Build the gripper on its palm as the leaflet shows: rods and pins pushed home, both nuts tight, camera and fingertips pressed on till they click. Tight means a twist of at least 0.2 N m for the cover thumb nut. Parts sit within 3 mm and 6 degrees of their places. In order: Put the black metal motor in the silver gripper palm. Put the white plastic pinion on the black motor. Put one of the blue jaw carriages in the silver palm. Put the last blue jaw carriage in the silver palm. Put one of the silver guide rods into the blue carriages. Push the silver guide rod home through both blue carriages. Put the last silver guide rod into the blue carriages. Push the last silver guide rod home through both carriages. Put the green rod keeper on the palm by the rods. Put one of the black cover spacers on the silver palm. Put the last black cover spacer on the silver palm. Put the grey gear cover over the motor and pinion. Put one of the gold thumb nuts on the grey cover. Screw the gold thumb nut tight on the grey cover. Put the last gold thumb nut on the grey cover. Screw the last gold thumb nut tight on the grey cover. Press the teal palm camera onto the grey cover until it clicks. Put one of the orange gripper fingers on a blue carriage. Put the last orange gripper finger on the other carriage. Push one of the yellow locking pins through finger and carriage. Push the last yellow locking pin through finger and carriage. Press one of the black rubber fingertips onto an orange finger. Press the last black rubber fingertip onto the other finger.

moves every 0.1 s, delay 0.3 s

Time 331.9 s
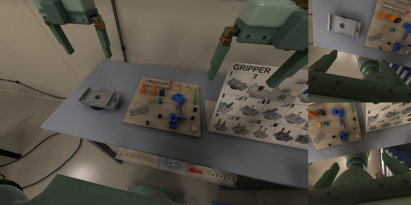C551 R548541293500600499598500481110e611497259 L456543325500600500598500480110e395507292

hold
R500500499 L500499499 B500503502
B501511506
B502522511
R496499501 L496501501 B503532516
B504542521
B505549525
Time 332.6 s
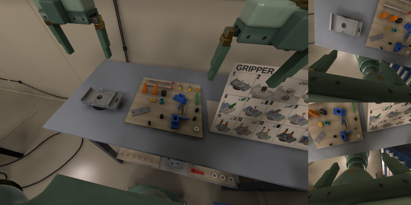C551 R548541293500600499598500481110e610497259 L456542325499600500598501480110e394507292

B505555529
B505559531
B505561531
B505559530
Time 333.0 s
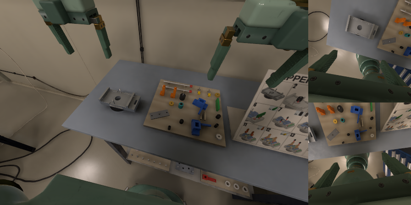C551 R548541293500600499598500481110e611497259 L456542325500600500598501480110e395507292

B505557529
B504551526
B504545523
B503536519
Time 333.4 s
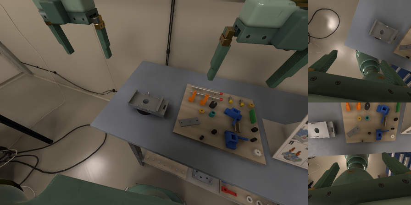C551 R548541293500600499598500481110e611497258 L456543325500600500598500480110e395507292

B502526514
B501515508
hold
hold
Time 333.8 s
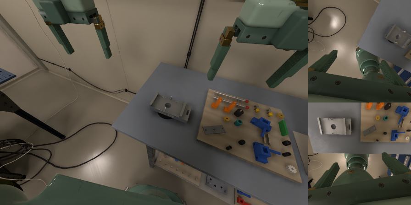C551 R549541293500600499598499481110e612496258 L456543325500600500598500480110e396507291

hold
hold
hold
hold
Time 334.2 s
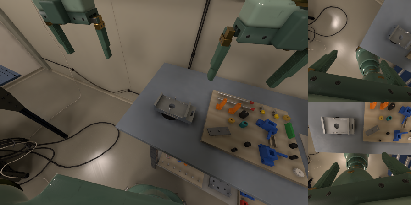C551 R548541293500600499598500481110e611496259 L456543325500600500598500480110e395507292

hold
hold
R499500499499500501500
R497501498498500502500
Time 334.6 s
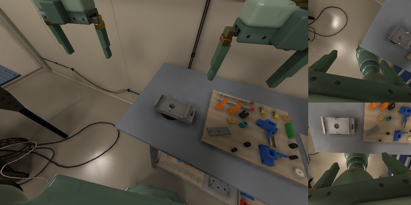C551 R548541293500600499598500481110e611497259 L456543325500600500598500480110e395507292

R495503496497500504500e500502501
R492505495496501506500e502503500
R490505493494501508500e503505501
R488505492493502509500e504507502
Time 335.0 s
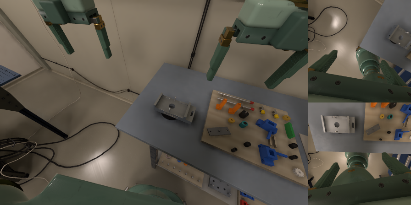C551 R548541293498600497598501481110e611497259 L456543325500600500598500480110e395507292

R485505491492503511500e505507501
R483505489490503513500e506509501
R480503489488504515500e506509501
R478501489487506517500e506512502
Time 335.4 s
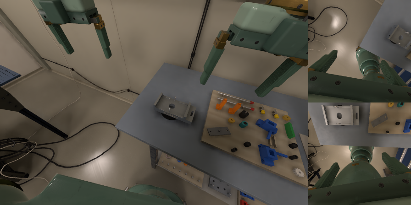C551 R543544290486598488597511478110e612499259 L456542325500600500598500480110e395507292

R475498489485509519500e507514502
R474494490483511520500e508516502
R473489493481512522500e508515501
R473485497479515523500e507515501
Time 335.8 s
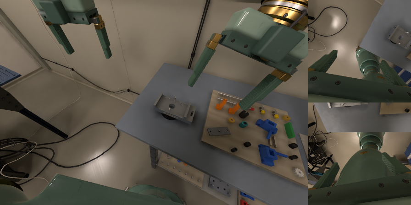C551 R534545285463589474590527467110e614503260 L456542325500600500598500480110e395507292

R473481503477518523500e508516500
R476478510475520523500e509517499
R480476518472523523500e510521499
R485475527470525522500e510521499
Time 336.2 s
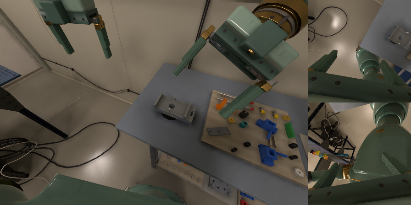C551 R524541283436567463574539445110e617509261 L456543325500600500598500480110e395507292

R491478536467527521500e509521498
R498483546464529520500e509521497
R506491554461530518500e510521495
R514502560459531517500e509522495
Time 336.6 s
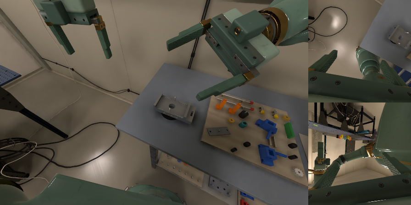C551 R515531291409528469539528412110e621516261 L456543325500600500598500480110e395507292

R523515563458532515500e509520493
R531529564456533513500e508520493
R539543564456534510500e508519492
R547555560458535506500e508519491
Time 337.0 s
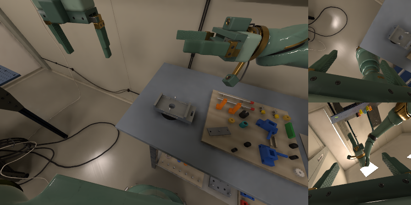C551 R517527313400495505496478402110e624524259 L456542325500600500598500480110e395507291

R553560552462534500500
R555558540468531494500e505515494
R555552529474527489500e504514495
R554545519478522484500e503511496
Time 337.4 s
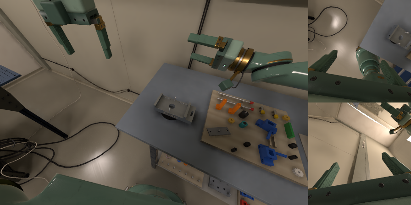C551 R532545340416501554464424445110e627532257 L456543325500600500598500480110e395507292

R554537512480518482500e503507495
R553532504481515481500e501506498
R549528496481511481500e501505498
R546525489481508482500e501504498
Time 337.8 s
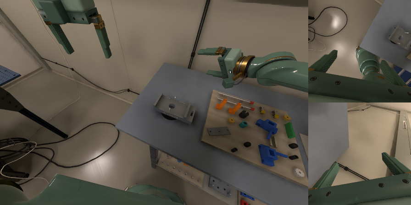C551 R558569353448542575438421501110e629537254 L456542325500600500598500480110e395507292

R543521483480505484500e501503498
R539517478480502485500e501503498
R535514475481500486500e501503498
R532511474482498488500e501503499
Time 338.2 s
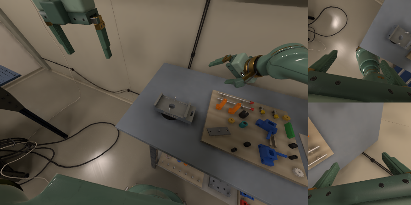C551 R578581351473571565423444530110e629539253 L456543325500600500598500480110e395507292

R529508473482496490500e501503498
R526505473483495491500e500502500
R524502474484494492500e500501500
R521501476485493493500e500502500
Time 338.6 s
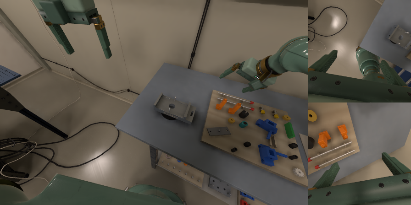C551 R592587340487590542414469541110e630540252 L456542325500600500598500480110e395507292

R519499478487492494500e500502500
R518498480488492495500e500502499
R516497482490493496500e500502500
R513497484491494497500e500501500
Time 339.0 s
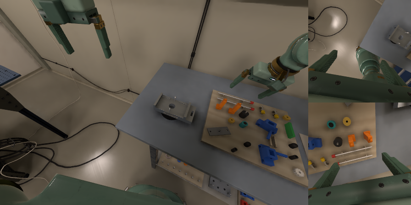C551 R601588330494598521408487537110e630541251 L456542325500600500598500480110e395507292

R511497487493494497500e500501500
R510497489494494498500e500501500
R508498491495496498500e500501500
R506498494497497499500
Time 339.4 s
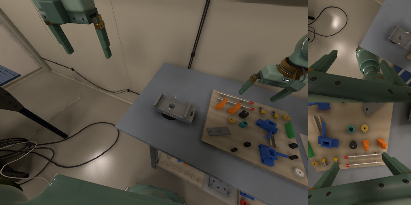C551 R608587322498600507404496529110e631542250 L456542325500600500598500480110e395507292

R504498496498498499500
hold
hold
hold
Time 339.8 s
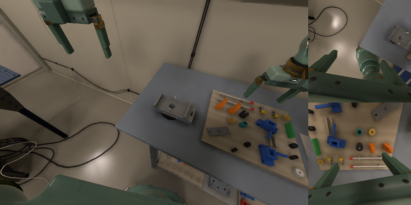C551 R611586319500600501403499524110e631542250 L456542325500600500598500480110e395507292

hold
hold
hold
R499499499
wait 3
R500500500 L500498499e499495497
R500501500e498499500 L500494499e500486493
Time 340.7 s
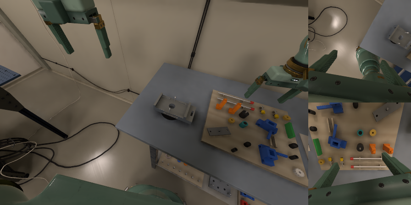C551 R611586319500600500403500523110e631542250 L456542325500600500598500480110e395507292

Re497497499 L500489498e501478490
R500499499e497494498 L499486499e501475490
Re497492498 L499486500e502476491
R500499499e497494498 L500489500e502481493
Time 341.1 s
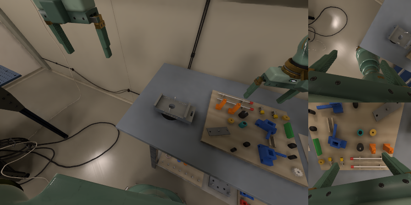C551 R611588320500600500403500523110e631543251 L456542326500600500598500480110e395506291

Re499497499 L500494500e502488496
L500498501e501493497
Le500499499
hold
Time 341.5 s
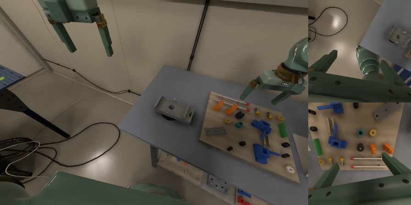C551 R612593322500600500403500523110e630546252 L456543328500600500598500480110e397502290

hold
R500499500
R499503500500502500500
R499509499500504500500
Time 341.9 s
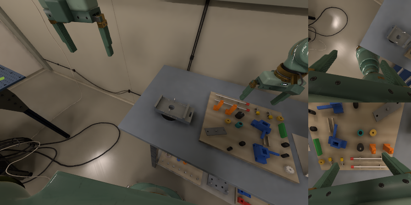C551 R612593322500600500403500523110e630546252 L456543328500600500598500480110e397500289

R499520499500509500500
R498529499500512501460
R498532499500513501460
R498529499500512500460
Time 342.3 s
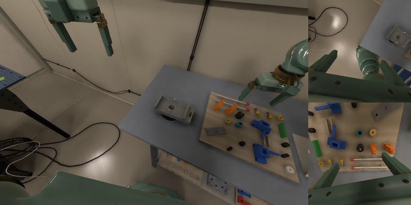C551 R611596322500600500404500527110e630547252 L456543328500600500598500480110e397500289

R498522499500507500471
R499517499
R500509500
hold
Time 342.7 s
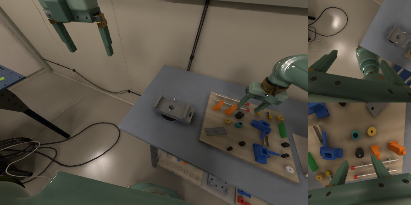C551 R611609322500600499410500544044e629552252 L456543328500600500598500480110e397500289

hold
hold
R500504499
R500509499501500499500
R500513500
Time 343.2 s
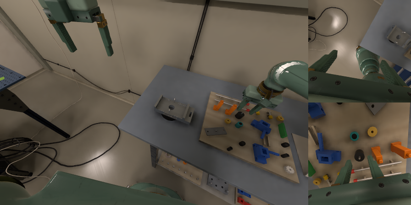C551 R611612322499600499410500544041e629554252 L456543328500600500598500480110e397500289

R499514500
R499513499
R500509499
R501505499
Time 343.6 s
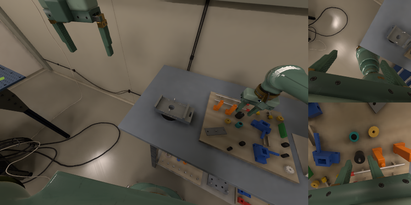C551 R611617322500600500410500545041e628556251 L456543328500600500598500480110e397500289

hold
R500499500
R499499500500500500460
hold
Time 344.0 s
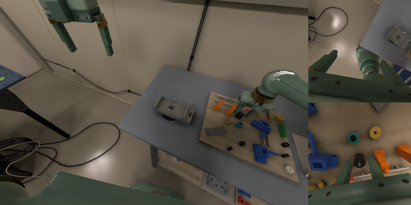C551 R611620322500600500410500545041e628558251 L456543328500600500598500480110e397500289

hold
hold
R500498499
R500494499
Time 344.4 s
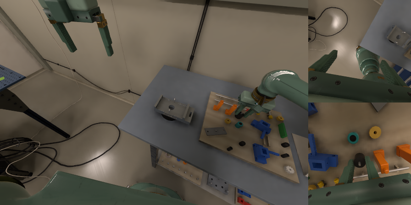C551 R610620322500600500410500545029e628558251 L456543328500600500598500480110e397500289

R500488500
R500484500
R500484499
R500489499
hold
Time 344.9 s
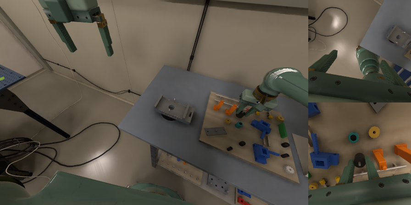C551 R610617322500600500410500545029e628557251 L456543328500600500598500480110e397500289

hold
hold
R498490499
R495481496
R484474487
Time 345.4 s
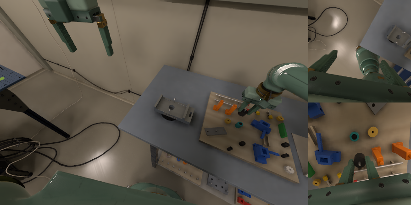C551 R610614322500600500410500545029e629555251 L456543328500600500598500480110e397500289

R471474477
R462480471
R456489470
R450494476
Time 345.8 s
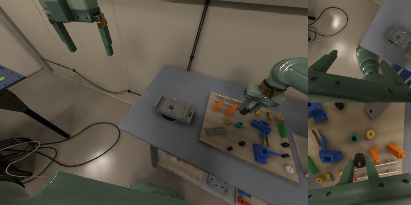C551 R607607319500600501410500544029e630552250 L456543328500600500598500480110e397500289

R446496485
R443497496
R444499506
R445499515
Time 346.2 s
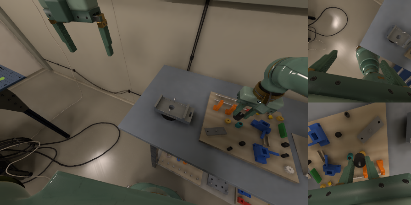C551 R590601308501600501410500545029e631549249 L456543328500600500598500480110e397500289

R447499521501499501500
R449499525
R449500527
R449500528
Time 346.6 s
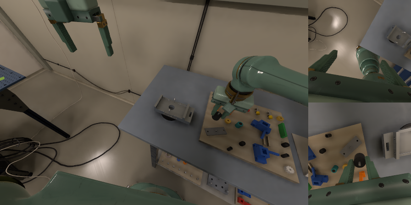C551 R569601309501600500410501544029e621549264 L456543328500600500598500480110e397500289

R450502528501500500500
R452505527
R456509524
R469513517
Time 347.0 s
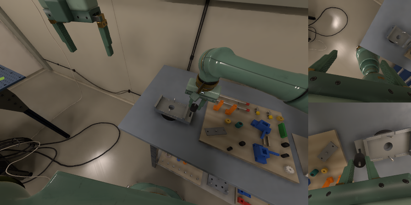C551 R544601321500600500410500544029e604549280 L456543328500600500598500480110e397500289

R483516510
R494515504
R499513500
R501507500
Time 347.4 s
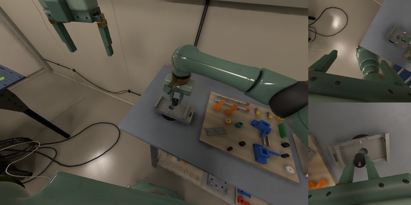C551 R527605331501600500410501544029e585551288 L456543328500600500598500480110e397500289

hold
hold
R500499499
hold
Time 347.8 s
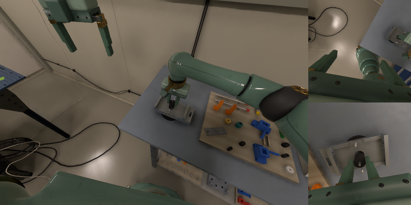C551 R525610332500600501410500544029e583555288 L456543328500600500598500480110e397500289

hold
R500503499
R500507498
R500508498
R500507499
R500507499
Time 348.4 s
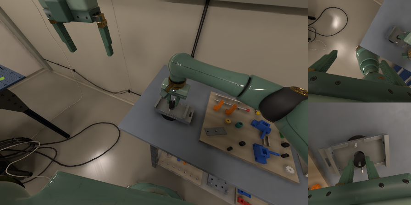C551 R525611332500600501410500544029e583555288 L456543328500600500598500480110e397500289

R500508499
R500509500
R500508500
R500505499
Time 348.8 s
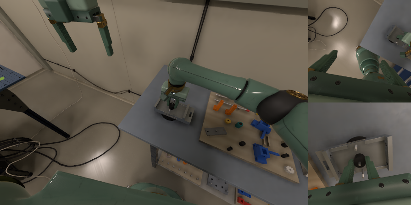C551 R525615331500600501410500544029e583557287 L456543328500600500598500480110e397500289

R500503499
hold
hold
hold
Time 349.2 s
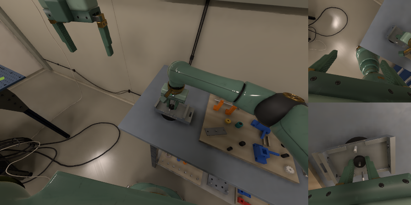C551 R525618332500600501410500544029e582559287 L456543328500600500598500480110e397500289

R500501499
R500500499500500500515
R500500499500500500508
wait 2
R500498500
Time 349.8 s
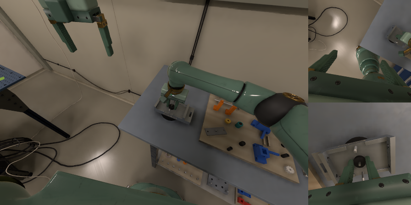C551 R525618331500600501410500544043e582559287 L456543328500600500598500480110e397500289

R500491500
R500482499
R502473498
R506467496500499500500
